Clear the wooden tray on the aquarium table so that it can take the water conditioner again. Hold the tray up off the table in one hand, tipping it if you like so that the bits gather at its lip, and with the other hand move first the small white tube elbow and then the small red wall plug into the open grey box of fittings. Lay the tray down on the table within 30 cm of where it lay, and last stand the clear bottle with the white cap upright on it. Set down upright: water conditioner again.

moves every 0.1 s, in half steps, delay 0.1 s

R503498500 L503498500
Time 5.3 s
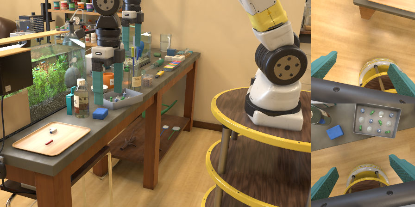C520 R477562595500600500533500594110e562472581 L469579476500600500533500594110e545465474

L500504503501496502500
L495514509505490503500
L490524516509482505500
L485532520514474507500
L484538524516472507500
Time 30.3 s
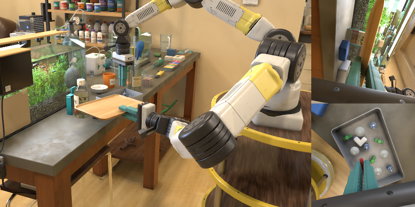C520 R465612619500600500438500578006e543504602 L471614544422501563499400500012e534582420

R503508500
R503526500
R501540502
R501550502
R503550500
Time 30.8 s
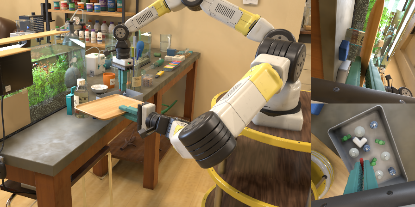C520 R465620619500600500438501578006e541509603 L471614544422501563499400500012e534582420

R503540500
R501532502
R503528500
R503520500500500500510
R503508500500500500508
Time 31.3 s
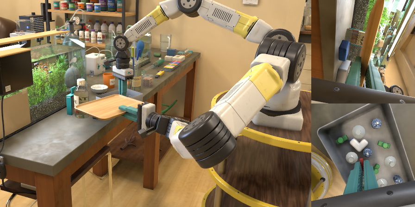C520 R465629619500600500438500578006e539515603 L471614544423501563499400500012e534582419

hold
hold
hold
hold
hold
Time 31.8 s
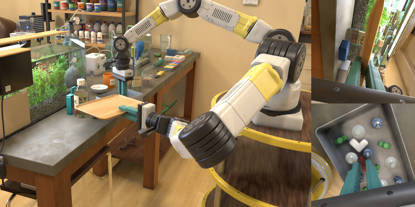C520 R465630619500600500438500578014e539515603 L471614544423501563499400500012e534582420

hold
R503474500 L489502481501496502500
R503448500 L473506458501490502500
R500420500 L456510435500484503500e526506481
R499406496500500503506 L448514421501478502500e529508481
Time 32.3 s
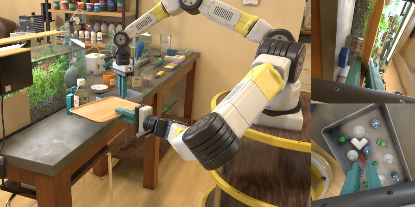C520 R465619619500600500438500578014e541509602 L465615536418500558500400500012e538583417

R487402482498506507500 L443518415501476502500e526508484
R479408465496512511517 L444520417500478500500e521508488
R468428449493518516500 L443526422500480500500e518514493
R459450438489522522516 L445532431501480502500e514522501
R452466433489524525500 L451538442501482502500e506526508
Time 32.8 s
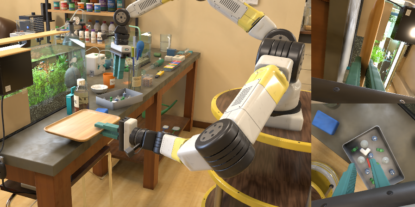C520 R458598608487599495449497586042e547495598 L449623513408500540500400499012e544586414

R452472433490524526511 L459542451498486501500e505526512
R454472432491524523500 L476538471498492501500
R454472432489524525512 L491530489
R452472433490526526500 L499516498
R455472436490526526510
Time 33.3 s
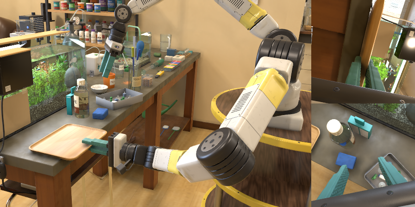C520 R444590589463592493472496596065e549488589 L442633506406500533500400500012e545591416

R456472435491524523500
R459472441491522523505
R466478453493516519500
R479484468495512512500 L501496502500500500520
R490490485498506507500
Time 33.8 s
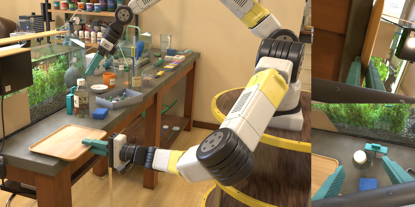C520 R433584574445584495491500600080e548484578 L442633506406501533499400500012e545590416

R499496496
hold
L503500500
hold
hold
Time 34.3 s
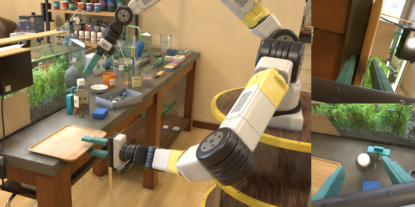C520 R433584573444583495491500600080e548484577 L442633506406500533500400500032e545591416

hold
hold
hold
R503498503
hold
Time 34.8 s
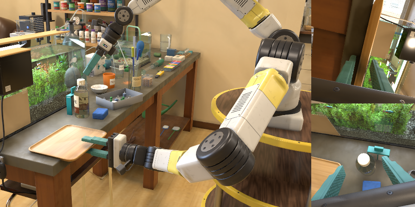C520 R433584574444583495491500600080e548484578 L442633506406500533500400500032e545591416

hold
hold
R490518500500500500490 L525498492
R476536499500500500482 L547496484
R473540499 L557496478
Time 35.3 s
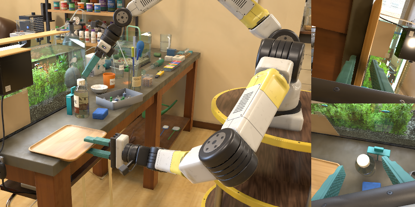C520 R430588574445583495491500600080e545488577 L447632504406500533500400500032e548590413

R476536499500500500476 L557494481497500497500
R480532498 L535482489495500488500
R483526498500500503460 L509472498495500481500
R492514499500500503460 L494470505493500482500
R498502501500500500465 L485476510494500484500
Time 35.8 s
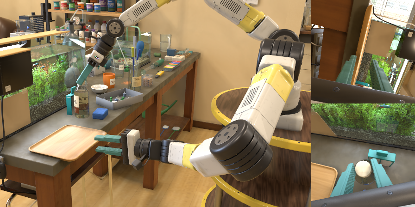C520 R425596573444583495491500600031e540496577 L454628502406513533488401504032e549579408

L473484512497500490500
L465494514
L460498515e471506521
L460498518e472508523
L460498518
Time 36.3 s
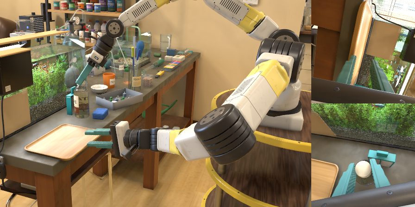C520 R424596573445583495491500600031e539496577 L444626505407518533483402506032e540574412

L460498515
R503500500 L463498515
L467498514
L481498508
hold
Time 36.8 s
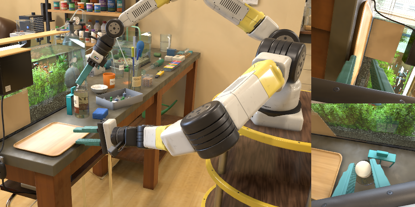C520 R424596573445583495491500600031e539496577 L435626509407518533483402506031e534574416

hold
hold
R501480494 L522492492500500500503
R500460484 L543486480500502500530
R493450464 L558484457498508501500
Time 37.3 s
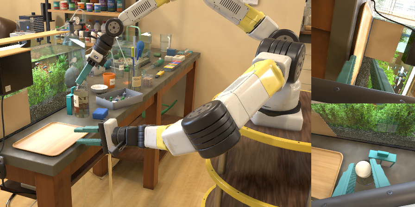C520 R424593571445583495491500600031e540495575 L439625506407518533483402506032e537573413

R491458445 L565484441498514501540
R487474428 L562484430500516500540
R485488422 L555486431501518502540
R485498419 L542490444501516502526
R484496418500500503500 L531492462500512500500e568504475
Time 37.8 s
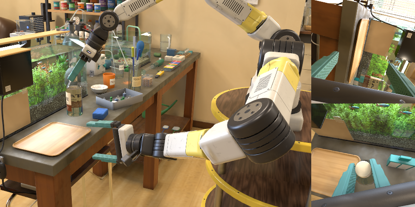C520 R420588552445583495491500600031e538495562 L454621489413517546485401508110e562566398

R484498418 L517494480e537506488
R485496416 Le510504497
R485496416
R486496418
R486498421
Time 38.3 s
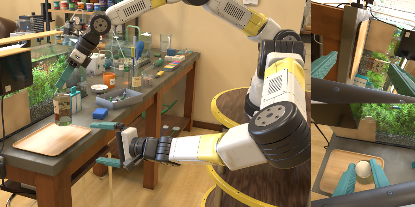C520 R415588528445583495491500600031e535503546 L456621486414517548485402508110e567567396

R486502426
R491516448
R497526471
R500526490
R503522497500500500529 L503498500
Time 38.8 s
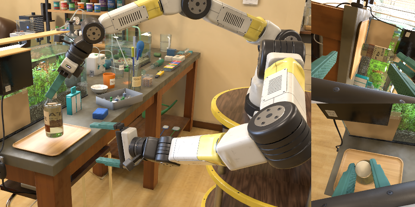C520 R412594515444583495491500600031e533512538 L456621486414517548485402508110e567567396

R504512502
hold
hold
hold
hold
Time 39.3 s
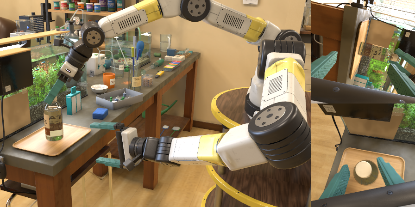C520 R412595515444583495491500600060e533513538 L456621486414517548485401508110e567567396

hold
hold
R514482501
R527464504500500500513
R538444505
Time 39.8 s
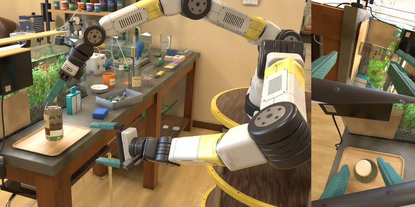C520 R415592515444583495491500600060e535508538 L456621486414517548485401508110e567567396

R545436504500500500537
R548430504
R546434506500500500538
R538446505
R527462501
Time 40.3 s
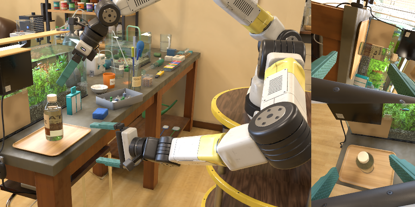C520 R426575517444583495491500600110e546490540 L456621486414517548485401508110e567567396

R514480501
hold
hold
hold
R504498502
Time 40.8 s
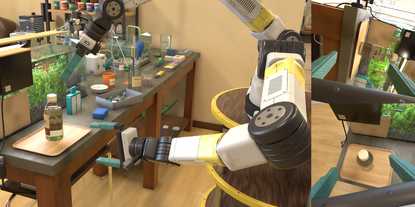C520 R427573517444583495491500600110e547488540 L456621486414517548485401508110e567567396

hold
hold
hold
hold
hold
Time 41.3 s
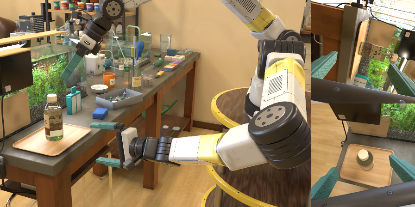C520 R428573517444583495491500600110e547488540 L456621486414517548485401508110e567567396

hold
hold
hold
hold
hold
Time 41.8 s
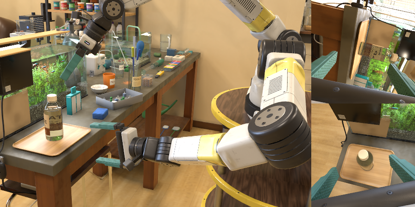C520 R428573517444583495491500600110e547488540 L456621486414517548485401508110e567567396

hold
hold
hold
hold
hold
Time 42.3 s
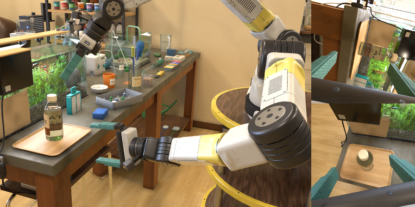C520 R428573517444583495491500600110e547488540 L456621486414517548485401508110e567567396

done
